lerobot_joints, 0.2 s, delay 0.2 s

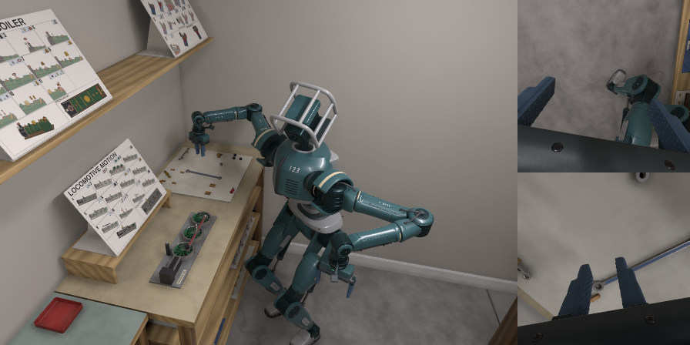R joints 72 114 -75 98 -83 88 -36, 231 -617 103, 0 0 -100, -36 93 0, 29. L joints 90 122 -100 141 -98 84 -135, 189 420 33, 0 0 -100, 42 -91 0, 110. Torso joints 354. Base. Camera 936 1023 1107, -47 -70 -54, -84 54 2
{"right_j1.pos": 72.4, "right_j2.pos": 114.3, "right_j3.pos": -74.6, "right_j4.pos": 98.5, "right_j5.pos": -83.2, "right_j6.pos": 88.3, "right_j7.pos": -36.3, "right_grip.pos": 26, "left_j1.pos": 90.3, "left_j2.pos": 122.1, "left_j3.pos": -100.1, "left_j4.pos": 141.4, "left_j5.pos": -97.7, "left_j6.pos": 83.9, "left_j7.pos": -135.4, "left_grip.pos": 100, "t1.pos": 354.5, "forward.pos": 0.0, "left.pos": 0.0, "turn_left.pos": 0.0}

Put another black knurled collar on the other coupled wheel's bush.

{"right_j1.pos": 73.7, "right_j2.pos": 114.5, "right_j3.pos": -78.1, "right_j4.pos": 76.8, "right_j5.pos": -82.9, "right_j6.pos": 88.7, "right_j7.pos": -73.6, "right_grip.pos": 26, "left_j1.pos": 90.2, "left_j2.pos": 122.1, "left_j3.pos": -100.4, "left_j4.pos": 141.4, "left_j5.pos": -98.0, "left_j6.pos": 83.7, "left_j7.pos": -135.3, "left_grip.pos": 100, "t1.pos": 355.6, "forward.pos": 0.0, "left.pos": 0.0, "turn_left.pos": 0.0}
